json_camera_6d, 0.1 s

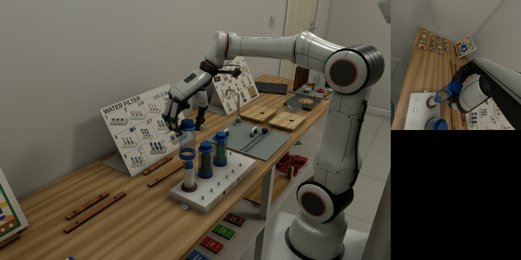R -26 -9 1046, -2 89 45, -92 16 -35, 48, tips 20 32 176, 34 102 178, 8 101 177, -14 61 79, -31 59 72. Base. Camera 1517, 0 -90 -44
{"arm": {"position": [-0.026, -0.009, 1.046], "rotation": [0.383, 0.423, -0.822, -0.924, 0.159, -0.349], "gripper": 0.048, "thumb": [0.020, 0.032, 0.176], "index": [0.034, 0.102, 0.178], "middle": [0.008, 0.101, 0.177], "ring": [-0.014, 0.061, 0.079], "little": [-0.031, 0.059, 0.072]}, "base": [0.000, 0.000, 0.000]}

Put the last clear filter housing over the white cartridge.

{"arm": {"position": [-0.023, 0.002, 1.052], "rotation": [0.387, 0.410, -0.826, -0.922, 0.175, -0.345], "gripper": 0.033, "thumb": [0.022, 0.059, 0.170], "index": [0.033, 0.088, 0.175], "middle": [0.008, 0.088, 0.173], "ring": [-0.014, 0.061, 0.079], "little": [-0.030, 0.059, 0.072]}, "base": [0.000, 0.000, 0.000]}
